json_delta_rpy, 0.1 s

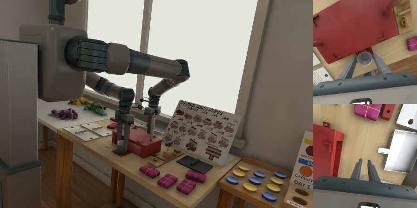R 643 -97 47, 0 0 -100, 99 11 0, 22. L 352 -142 62, 0 0 -100, -26 -97 0, 66. Base. Camera -417 -927 542, 78 59 -22, 62 -77 11

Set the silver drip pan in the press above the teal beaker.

{"right": {"position": {"x": 6.3, "y": 1.5, "z": 4.8}}, "left": {"position": {"x": 0.1, "y": -0.5, "z": 9.0}}}
